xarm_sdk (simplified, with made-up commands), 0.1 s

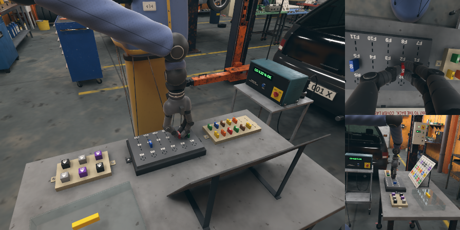R 670 -119 80, 0 7 -100, 0 100 7, 2, tips 0 -12 176, 15 13 177, -15 12 178. Base. Camera 1257 -403 620, -75 33 -57, 40 92 0
arm.set_servo_cartesian([670.0, -118.5, 80.1, 176.3, 0.2, -180.0])
arm.set_gripper_position(12)
arm.move_thumb(0.0, -12.4, 175.6)
arm.move_index(15.2, 12.9, 177.4)
arm.move_middle(-15.2, 11.7, 177.7)
base.move(0.0, 0.0, 0.0)

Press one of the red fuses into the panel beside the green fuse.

arm.set_servo_cartesian([668.9, -118.7, 73.9, 176.3, 0.2, -180.1])
arm.set_gripper_position(0)
arm.move_thumb(0.0, 14.1, 160.6)
arm.move_index(15.2, -8.8, 167.5)
arm.move_middle(-15.2, -9.9, 167.3)
